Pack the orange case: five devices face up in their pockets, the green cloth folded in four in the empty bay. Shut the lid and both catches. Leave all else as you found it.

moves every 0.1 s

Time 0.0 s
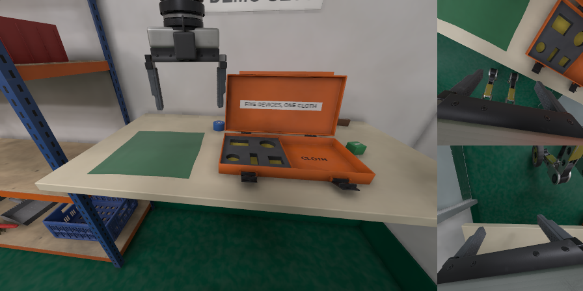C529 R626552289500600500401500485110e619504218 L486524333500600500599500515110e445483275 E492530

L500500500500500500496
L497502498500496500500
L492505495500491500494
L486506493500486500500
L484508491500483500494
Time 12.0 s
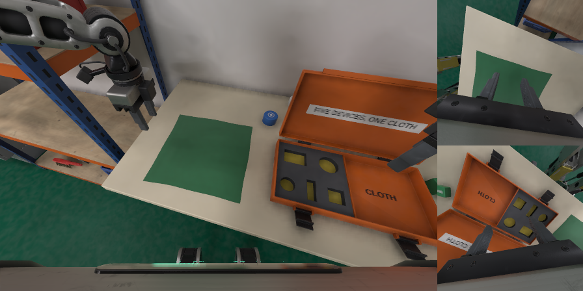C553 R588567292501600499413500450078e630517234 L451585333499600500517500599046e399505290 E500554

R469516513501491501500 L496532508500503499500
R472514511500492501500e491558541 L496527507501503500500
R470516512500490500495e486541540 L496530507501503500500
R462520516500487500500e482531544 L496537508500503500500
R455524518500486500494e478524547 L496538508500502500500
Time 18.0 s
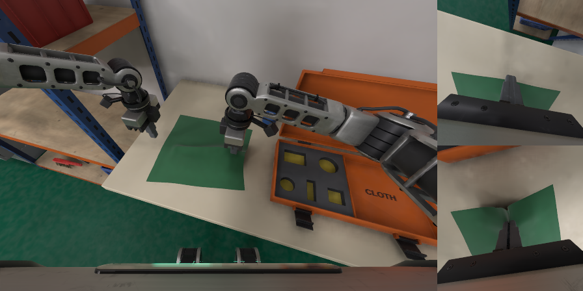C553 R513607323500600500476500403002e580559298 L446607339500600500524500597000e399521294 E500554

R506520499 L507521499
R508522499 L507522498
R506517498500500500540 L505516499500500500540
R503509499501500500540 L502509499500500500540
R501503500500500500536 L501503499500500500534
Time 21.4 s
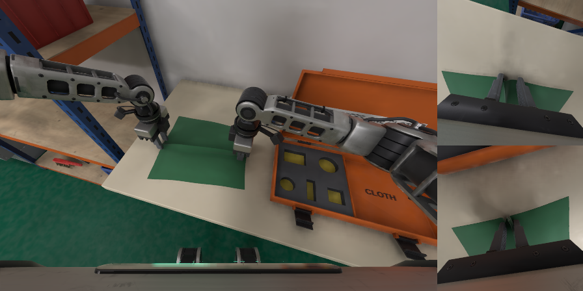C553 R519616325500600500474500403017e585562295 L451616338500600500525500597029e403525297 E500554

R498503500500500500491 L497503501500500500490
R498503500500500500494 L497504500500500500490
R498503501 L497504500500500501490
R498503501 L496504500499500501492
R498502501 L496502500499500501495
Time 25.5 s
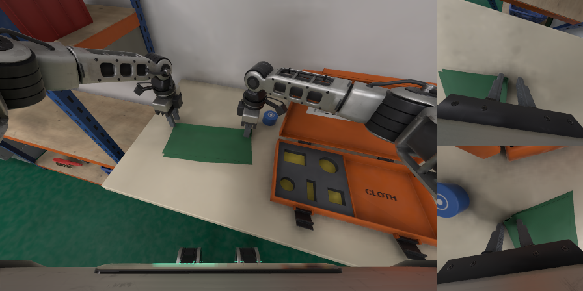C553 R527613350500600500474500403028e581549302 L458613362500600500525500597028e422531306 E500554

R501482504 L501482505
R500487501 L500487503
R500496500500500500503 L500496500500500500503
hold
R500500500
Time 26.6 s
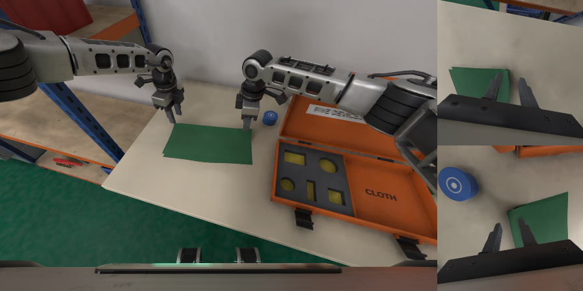C553 R524607351500600500489500401036e579546304 L461607360500600500537500593036e421527306 E500554

R488495502500482500500 L512495485500516500500e499490500
R488495502500482500504 L512495485500515500503e498491499
R487495502500481500500 L513495484500515500500e499494500
R487496501500481500503 L512496484500516500504
R487496501501481500500 L512496485500516500500
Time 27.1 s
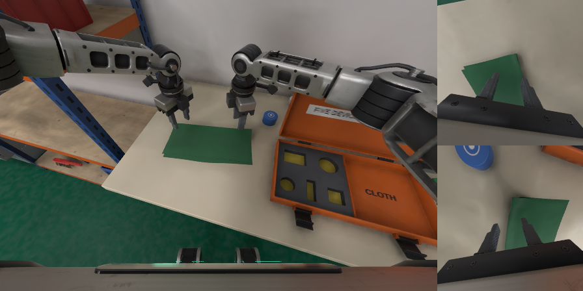C553 R517605352500600499524500403047e572544306 L468605352500600500563500578047e419523305 E500554

R488497502501482500504 L513497485499516500504
R487498502500482500500 L513498485499516500500
R487500502500481500503 L512500485500516500503
R487501502500481500500 L512501485500516500500
R488502502500482500504 L513502485500516500504
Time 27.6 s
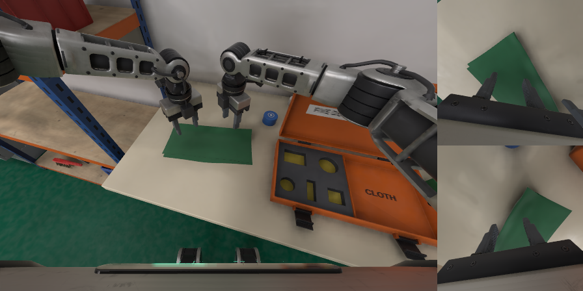C553 R510604353500600500557500418054e566544307 L474604344500600500583500555054e420522305 E500554

R487503501500482500500 L513503485500516500500
R487503501500481500503 L512503484500515500503
R488503502500481500500 L512503484500515500500
R488503502500482500504 L512503485500516500504
R487504502501482500500 L512504484499516500500
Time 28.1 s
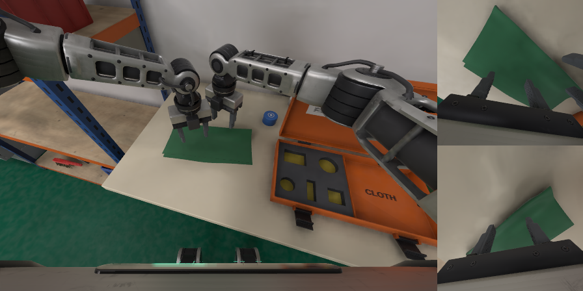C553 R504606354500600499582500442065e558544308 L481606335500600500596500528065e422522306 E500554

R487503502501481500503 L512503484499516500503
R487503501500481500500e487497500 L512503485500516500500
R487503501500482500503e486496500 L512503485500516500503
R488503502500482500500 L512504486500515500500
R488503502500482500500 L511505487500513500500
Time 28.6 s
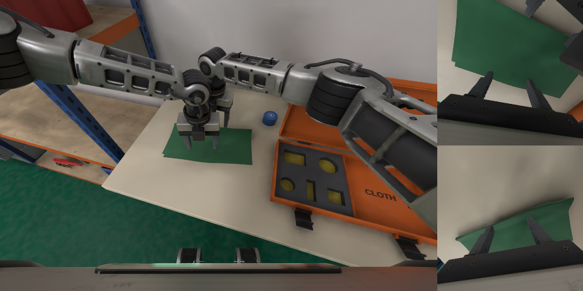C553 R497608355500600500597500474071e551543308 L488608327500600500600500498071e425523307 E500554

R491508501500487500500 L507508490500510500500
R495511501500492500500 L505510494500506500500
R498509500 L503507497500503500500
hold
hold
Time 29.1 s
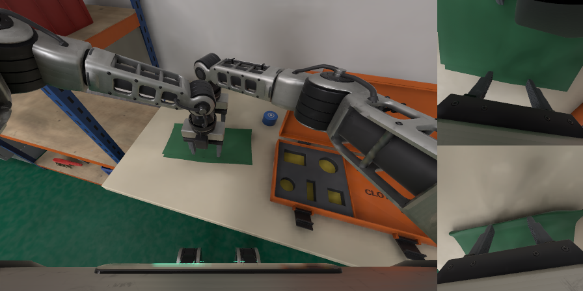C553 R494611355500600500599500488071e546545307 L490611324500600500599500488071e427525308 E500554

hold
hold
R499507500500499500500 L500508500500499500500e503502501
R498513500 L500515500500498500500e504505501
R498514499500499500500 L500514499
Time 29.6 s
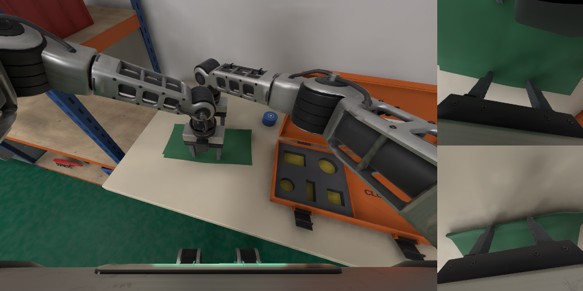C553 R493614355500600500599500489071e545547307 L490615324500600500599500489071e428527308 E500554

R500510500500499500490 L500509500500500500487
R501503501501500500490 L500504501
R501502501500500500490 L499503501500500500490
R501502502500500500490 L499503502500500500490
R500502502500500500490 L499503502500500500490
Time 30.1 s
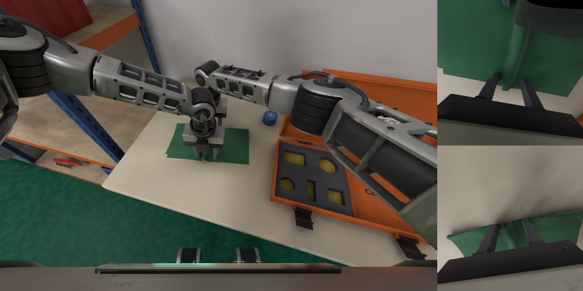C553 R494616355500600500599500489049e545547306 L490616325500600501599500489041e429527308 E500554

R500502503500500500490 L500503502499500500490
R501502503500500500490 L500503502499500500490
R501502502500500500490 L500503502500500500490
R501502502500500500490 L499503502500500500490
R500502502500500500490 L499503502500500500490
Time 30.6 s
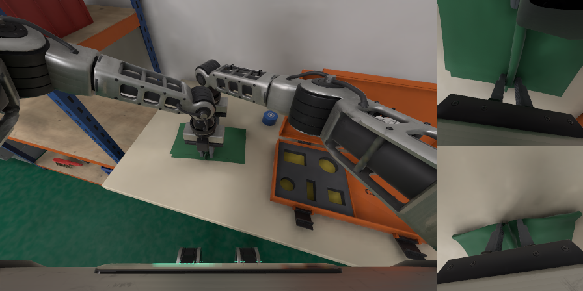C553 R494616356500600500599500490022e544547306 L490616325500600500599500489019e429527308 E500554

R500502503500500500490 L499503502500500500490
R500502503500500500490 L500503502500500501491
R500502502500500500490 L500503502500500501494
R500502502500500500494 L500503502500500500495
R501501503500500500494 L499502502
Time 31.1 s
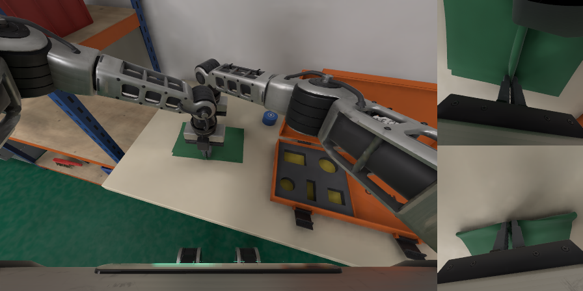C553 R494616357500600500599500490009e543547306 L491616326500600501599500489005e429527308 E500554

R501493502 L499494502
R501485501 L499485501
R500478501 L500478500
R500477500 L500477499
R500485500 L500486499
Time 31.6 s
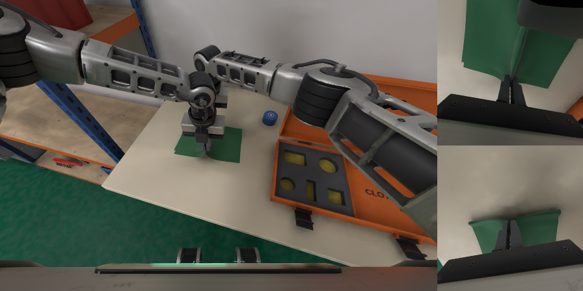C553 R494606357500600500599500490004e545543307 L490607326500600501599500489004e427523308 E500554

hold
R500500501500500500490
hold
R500500500
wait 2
R500486500 L500486500
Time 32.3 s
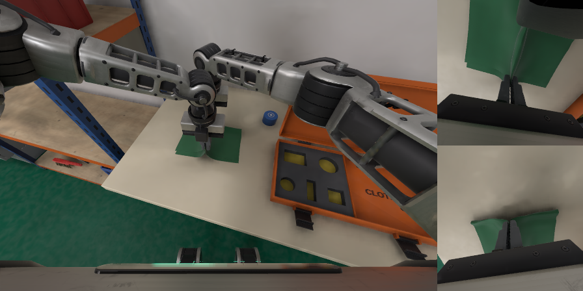C553 R494606357500600500599500490004e545543307 L490607326500600500599500489004e427522307 E500554

R500471500 L500471500
R500459500e504477505 L500459499
R500455498e505475504 L500455497
R500454492e510475503 L500454491
R500456483 L500456483
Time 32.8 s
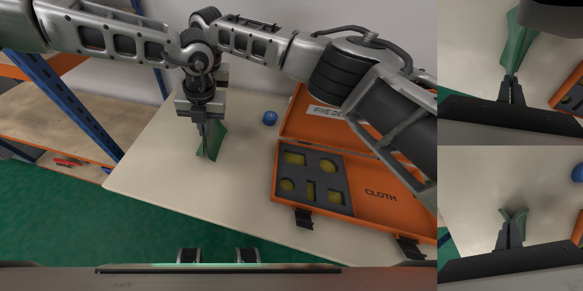C553 R494588356500600500599500490004e549532309 L490588326500600501599500489004e424511305 E500554

R500461473 L500462473e493476491
R501468466 L500469465e493476490
R500475460 L500475460
R500479457 L500480457
R500481456 L500482456
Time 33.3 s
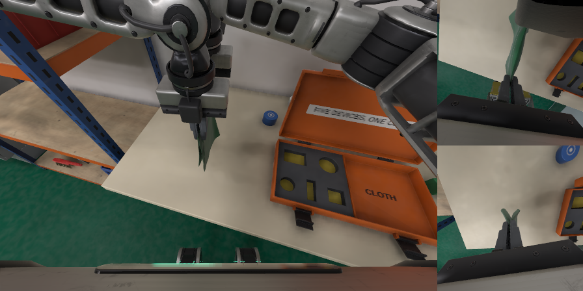C553 R494569337500600501599500490004e560525310 L490569306500600501599500489004e420500300 E500554

R500482458 L499483459
R500486467 L499486468
R500491478e505490499 L500491478e501489495
R500496489e503490499 L500496489
L500499496
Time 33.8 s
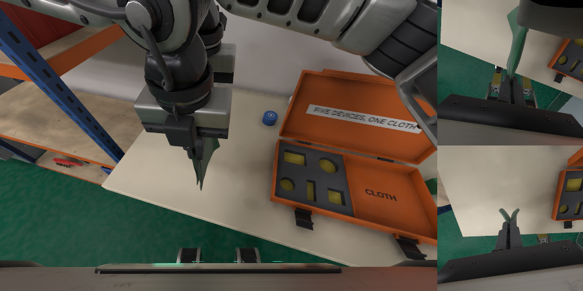C553 R494563322500600501599500490004e563521309 L490563291500600501599500489004e420494297 E500554

R500500500
hold
hold
hold
hold
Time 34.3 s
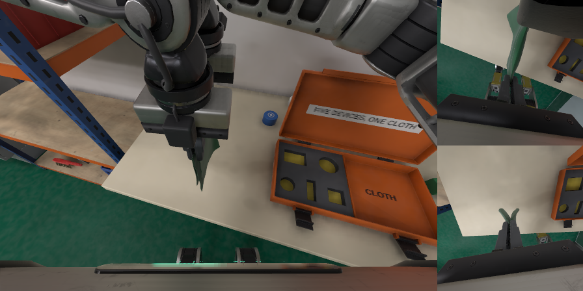C553 R494562322500600500599500490004e563521309 L490563291500600501599500489004e420494297 E500554

hold
B496500504
B486500514
B473499527
L499499497500499500500 B461499539
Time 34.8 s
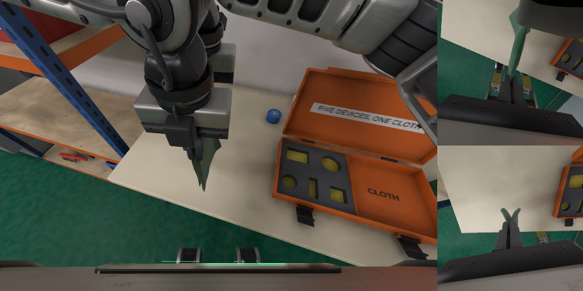C554 R494563322500600500599500490004e563521309 L490563291500600500599500489004e420494296 E500554

R499499498 B451498549
B443497557
B439496563
B437496565
R500500500 L500500500 B438496563
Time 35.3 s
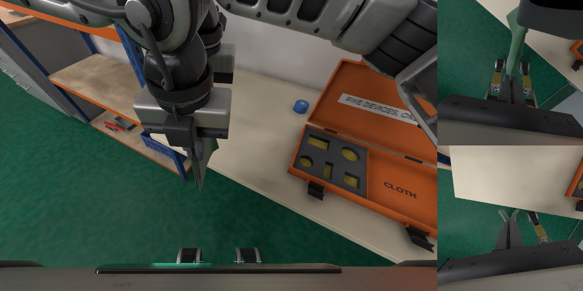C553 R493563322500600500599500490004e563521309 L490563291500600500599500490004e420494297 E500554

B442497558
B450498552
B459498543
B470499531
B483499518
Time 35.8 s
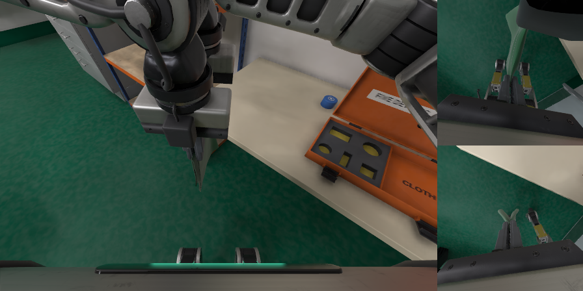C553 R493563322500600501599500490004e562521309 L490563291500600500599500490004e419494295 E500554

R502500502 L501500501 B493500504
B492500489
B482501474
R501499498 L501500498500501500500 B469501460
B458502448
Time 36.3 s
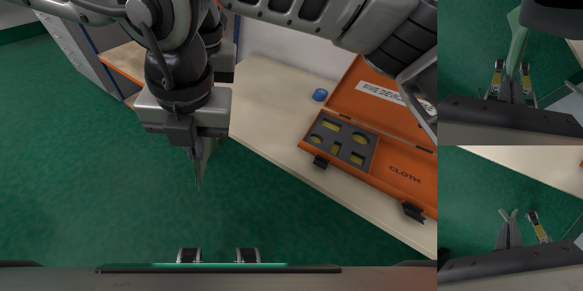C554 R494563322500600500599500490004e565521305 L490563291500600500599500490004e421494296 E500554

B451503438
R501500500500501500500 B446503432
L500499499 B444503428
B444504428
B447504431
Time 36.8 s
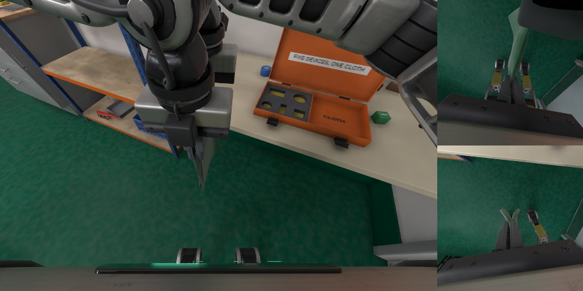C553 R494563322500600500599500489004e563521309 L490563291500600500599500489004e420494297 E500554

B452503438
B459502447
B468501459
R499500501 B479501473
L499501501 B491501487
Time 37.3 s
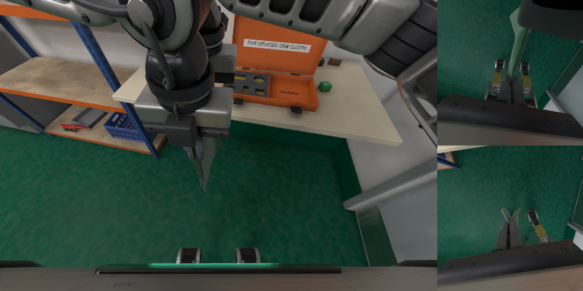C553 R494562322500600500599500489004e564521310 L490563291500600500599500489004e420494297 E500554

R498501502 L498501501 B503500491
B515499483
L501501501 B525499468
B535499454
R501500501 B543498442
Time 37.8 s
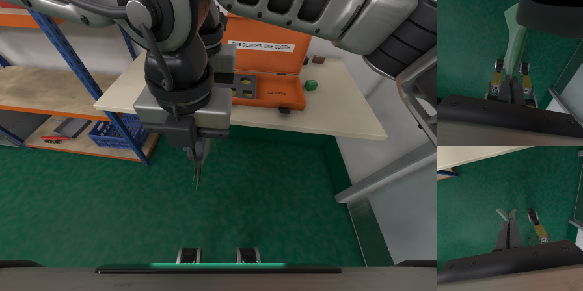C553 R494563322500600500599500489004e563521309 L490563291500600500599500489004e420494297 E500554

R501500501 B549497434
L501500501 B553496429
B554496427
R501500500 B552496429
B548497435
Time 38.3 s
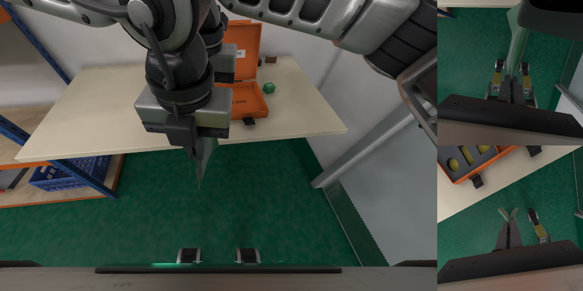C554 R494563322500600500599500489004e564521309 L490563291500600500599500489004e420494297 E500554

B542498443
B534498454
R499500499 B525499467
B514500481
B506500495
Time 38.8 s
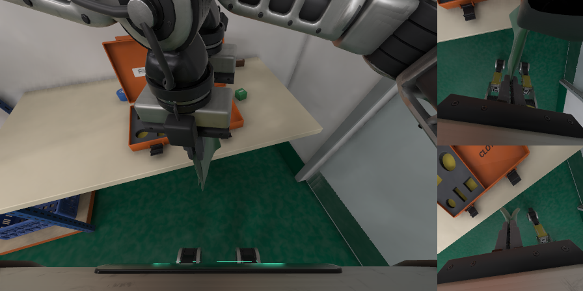C554 R494563322500600500599500489004e563521309 L490563291500600500599500489004e420494296 E500554

R498499499 B510500508
R499499500500499500500 L499500499 B522500518
L499501502 B536501526
B548502532
R499501501 B556502538
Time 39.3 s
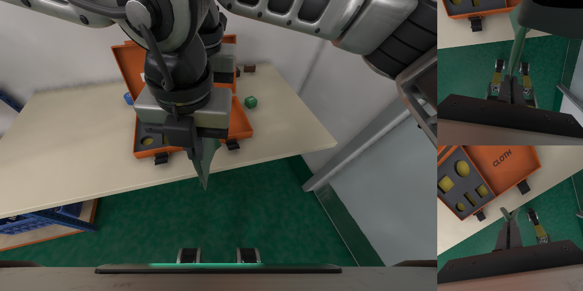C553 R494562322500600500599500490004e563521309 L490563291500600500599500489004e420494297 E500554

B561502542
B563502544
L499500500500499500500 B562503543
B559503541
B553502537
